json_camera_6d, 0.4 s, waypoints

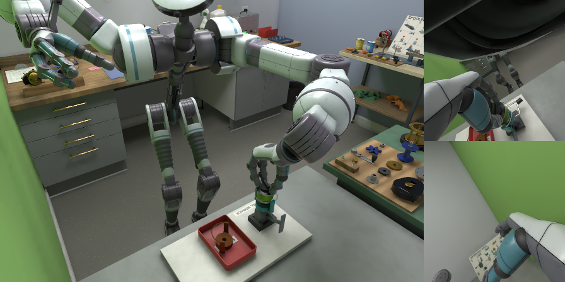R -262 -154 642, 89 46 -1, -20 36 -91, 119, tips 21 -14 152, 30 130 154, 6 130 155. L 156 122 848, -1 84 54, 57 45 -69, 27, tips 22 -34 153, 34 -81 155, 9 -81 154. Base. Camera 735, 0 -84 -54
{"right": {"position": [-0.262, -0.154, 0.642], "rotation": [0.414, -0.809, -0.417, -0.203, 0.364, -0.909], "gripper": 0.119, "thumb": [0.021, -0.014, 0.152], "index": [0.030, 0.130, 0.154], "middle": [0.006, 0.130, 0.155]}, "left": {"position": [0.156, 0.122, 0.848], "rotation": [0.825, -0.297, 0.481, 0.565, 0.453, -0.689], "gripper": 0.027, "thumb": [0.022, -0.034, 0.153], "index": [0.034, -0.081, 0.155], "middle": [0.009, -0.081, 0.154]}, "base": [0.000, 0.000, 0.000]}

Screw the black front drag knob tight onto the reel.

{"right": {"position": [-0.262, -0.154, 0.642], "rotation": [0.413, -0.809, -0.417, -0.203, 0.365, -0.909], "gripper": 0.119, "thumb": [0.021, -0.014, 0.152], "index": [0.030, 0.130, 0.154], "middle": [0.006, 0.130, 0.155]}, "left": {"position": [0.157, 0.122, 0.849], "rotation": [0.697, -0.393, 0.600, 0.717, 0.378, -0.585], "gripper": 0.033, "thumb": [0.022, -0.030, 0.153], "index": [0.034, -0.086, 0.155], "middle": [0.009, -0.086, 0.154]}, "base": [0.000, 0.000, 0.000]}
